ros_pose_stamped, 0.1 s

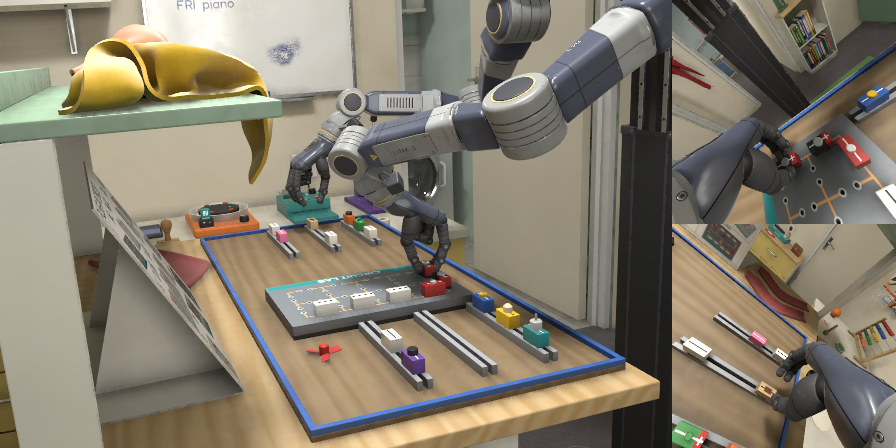R 457 -476 90, 0 -1 -100, 100 -1 0, 25, tips 15 27 124, 23 67 125, 6 67 125, -10 40 66, -21 39 60. L 388 -16 51, -2 0 -100, 100 0 -2, 13, tips 15 -32 124, 24 -60 125, 6 -60 125, -10 -42 56, -22 -41 51. Base. Camera 881 1039 424, -29 -92 -24, -95 32 -6
right_pose: {position: {x: 0.4570, y: -0.4760, z: 0.0904}, orientation: {x: 0.709, y: 0.705, z: -0.001, w: 0.004}}
right_gripper: {position: 0.0254}
right_thumb: {thumb_x: 0.0154, thumb_y: 0.0268, thumb_z: 0.1242}
right_index: {index_x: 0.0234, index_y: 0.0671, index_z: 0.1252}
right_middle: {middle_x: 0.0064, middle_y: 0.0672, middle_z: 0.1253}
right_ring: {ring_x: -0.0100, ring_y: 0.0402, ring_z: 0.0658}
right_little: {little_x: -0.0215, little_y: 0.0387, little_z: 0.0599}
left_pose: {position: {x: 0.3884, y: -0.0162, z: 0.0513}, orientation: {x: -0.706, y: -0.709, z: 0.008, w: 0.005}}
left_gripper: {position: 0.0126}
left_thumb: {thumb_x: 0.0153, thumb_y: -0.0324, thumb_z: 0.1238}
left_index: {index_x: 0.0242, index_y: -0.0597, index_z: 0.1251}
left_middle: {middle_x: 0.0059, middle_y: -0.0602, middle_z: 0.1247}
left_ring: {ring_x: -0.0104, ring_y: -0.0420, ring_z: 0.0564}
left_little: {little_x: -0.0218, little_y: -0.0413, little_z: 0.0513}
base: {forward: 0.0000, left: 0.0000, turn_left: 0.000}

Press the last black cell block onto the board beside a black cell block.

right_pose: {position: {x: 0.4570, y: -0.4761, z: 0.0902}, orientation: {x: 0.709, y: 0.705, z: -0.001, w: 0.004}}
right_thumb: {thumb_x: 0.0156, thumb_y: 0.0268, thumb_z: 0.1243}
right_index: {index_x: 0.0233, index_y: 0.0663, index_z: 0.1251}
right_middle: {middle_x: 0.0064, middle_y: 0.0673, middle_z: 0.1252}
right_ring: {ring_x: -0.0100, ring_y: 0.0402, ring_z: 0.0652}
right_little: {little_x: -0.0213, little_y: 0.0387, little_z: 0.0599}
left_pose: {position: {x: 0.3882, y: -0.0160, z: 0.0438}, orientation: {x: -0.706, y: -0.709, z: 0.008, w: 0.004}}
left_gripper: {position: 0.0005}
left_thumb: {thumb_x: 0.0173, thumb_y: -0.0521, thumb_z: 0.1165}
left_index: {index_x: 0.0214, index_y: -0.0485, index_z: 0.1212}
left_middle: {middle_x: 0.0052, middle_y: -0.0507, middle_z: 0.1208}
left_ring: {ring_x: -0.0107, ring_y: -0.0422, ring_z: 0.0562}
left_little: {little_x: -0.0211, little_y: -0.0405, little_z: 0.0521}
